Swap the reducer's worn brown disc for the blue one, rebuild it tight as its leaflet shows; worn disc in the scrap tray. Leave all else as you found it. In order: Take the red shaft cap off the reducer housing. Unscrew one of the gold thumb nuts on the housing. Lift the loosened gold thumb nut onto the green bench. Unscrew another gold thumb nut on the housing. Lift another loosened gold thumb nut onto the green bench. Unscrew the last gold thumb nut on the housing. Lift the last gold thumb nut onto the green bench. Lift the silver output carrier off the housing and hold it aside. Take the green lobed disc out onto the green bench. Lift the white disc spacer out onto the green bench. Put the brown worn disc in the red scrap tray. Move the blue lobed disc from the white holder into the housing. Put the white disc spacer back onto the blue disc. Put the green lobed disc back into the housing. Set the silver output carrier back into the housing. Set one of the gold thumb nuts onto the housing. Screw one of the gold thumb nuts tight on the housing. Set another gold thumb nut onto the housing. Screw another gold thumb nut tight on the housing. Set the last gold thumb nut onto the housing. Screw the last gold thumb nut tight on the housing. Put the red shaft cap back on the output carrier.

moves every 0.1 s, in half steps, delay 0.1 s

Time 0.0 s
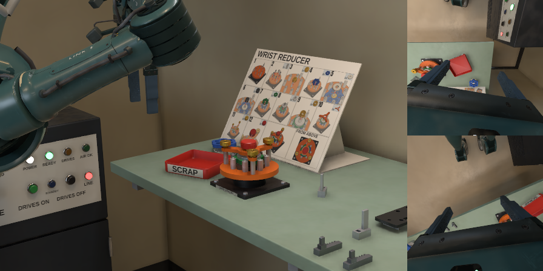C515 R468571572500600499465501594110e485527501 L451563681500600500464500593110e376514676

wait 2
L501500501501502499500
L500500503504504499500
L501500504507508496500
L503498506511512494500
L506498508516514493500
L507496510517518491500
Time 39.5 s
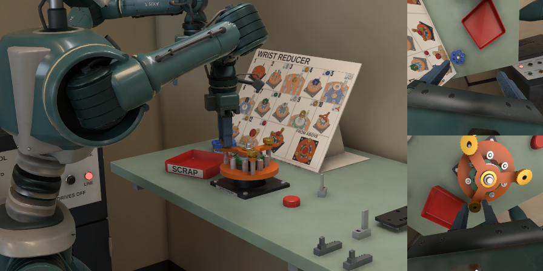C515 R509612646500600500511500401033e517536575 L494585702500600500401500489110e420534719

R500500500501622501500
R501498501501622501500
R500500500501616501487
R500498500500574500500
R500500500500518500500
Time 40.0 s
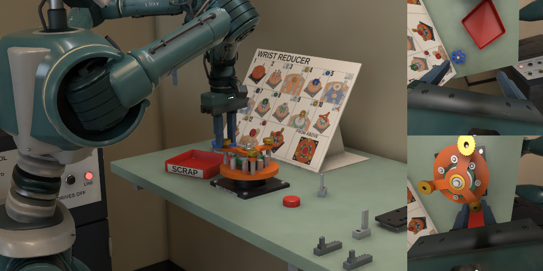C515 R509612646500600500419500442025e513529577 L494585702500600500401500489110e420534719

R500500500500454500500
R500500500499406499500
R500500500499382499492
R499500501499376499500
R497500500499376499500
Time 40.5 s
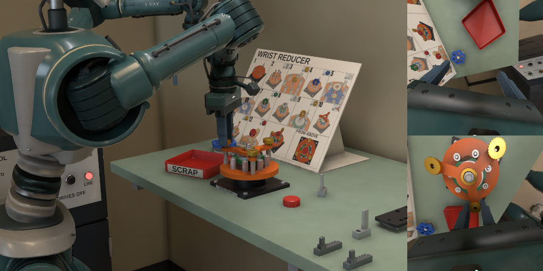C515 R509612646500600500468500405025e514532576 L494585702500600500401500489110e420534719

R499500499499376499500
R499500499497376500500
R499500499497376500500
R499500499499376499500
R499500499499376499500
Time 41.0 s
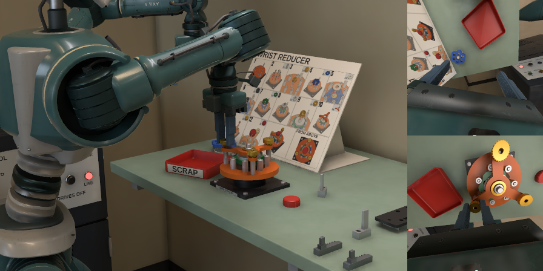C515 R509612647500600501571501429025e518538574 L494585702500600500401500489110e420534719

R499500499497376497500
R500500497497378497500e503510500
R500500497499378499500
R500500497499376499500
R500502497497376497500
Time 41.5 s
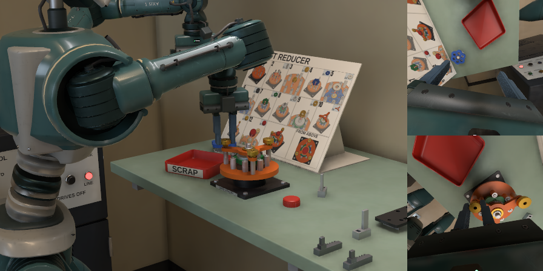C515 R509612647499600501595500532025e519543574 L494585702500600500401500489110e420534719

R500502497499376496500
R501502499500376497500
R501502499499376499500
R501502499499378499500
R501502499499378499500
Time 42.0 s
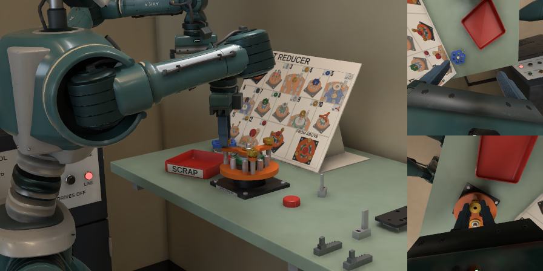C515 R509612647500600500513500599025e520547573 L493585702500600500401500489110e420534719

R501502499499376499500
R501502499499376499500
R501502499499376499500
R501500501499384499500
R501498501499426499500
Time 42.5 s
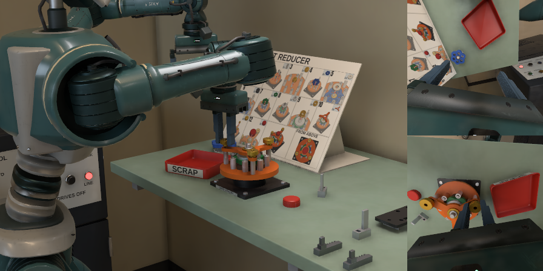C515 R509612646500600500417500556025e521550573 L493585702500600500401500489110e420534719

R500496500500472500500
R500494500
Re499490501
hold
hold
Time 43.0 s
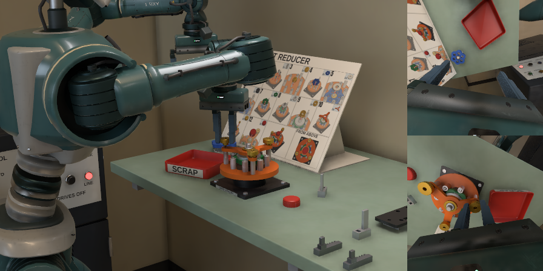C515 R509611646500600500407500536025e521550573 L494585702500600500401500489110e420534719

R501482493500512500500
R501466482500530500500
R503468452500562500500
R504482425501592501500
R505494409501606501500
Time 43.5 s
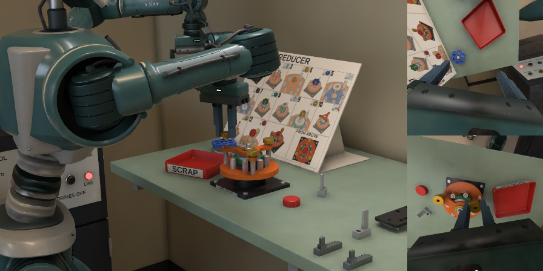C515 R509606640500600500423500564025e523546568 L493585702500600500401500489110e420534719

R505498407500608503500
R504500405499608501500e512478414
R505500407499610501500e507476411
R504508408500610503500e503484412
R505520412500608503500
